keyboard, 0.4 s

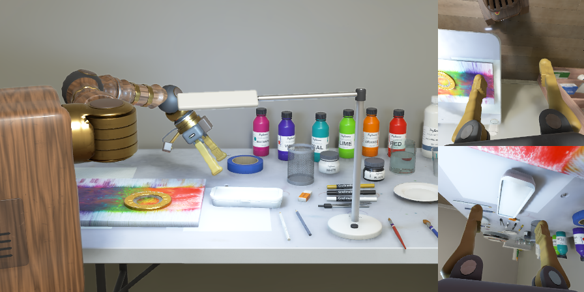R -10 608 1811, 58 81 -6, 10 0 99, 100. L -548 497 1594, 0 100 0, -96 0 -29, 100. Camera 720, 0 30 96, 100 1 0

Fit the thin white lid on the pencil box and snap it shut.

esc
